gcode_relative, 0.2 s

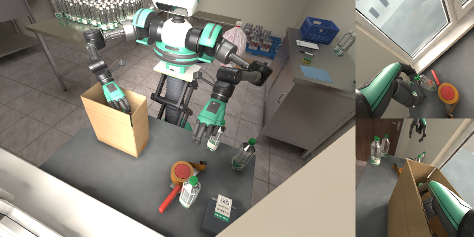R 509 -36 227, -9 20 -98, 52 85 12, 25, tips 16 25 125, 24 64 125, 7 67 126, -10 43 56, -22 42 51. L 576 354 330, 10 2 -99, -99 10 -10, 55, tips 15 -12 125, 24 -81 125, 7 -82 125, -10 -40 66, -22 -39 60. Base. Camera 969 400 792, -66 -23 -72, -41 91 8

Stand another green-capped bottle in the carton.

T1 G91 G1 X2.5 Y-0.8 Z4.1 A0.0 B0.0 C0.0 S27.1
T1 M100 (thumb) 0.0 -1.6 0.3
T1 M100 (index) 0.1 1.7 0.3
T1 M100 (middle) -0.1 2.0 0.2
T2 G91 G1 X46.4 Y13.1 Z-18.8 A5.5 B-0.1 C6.6 S54.8
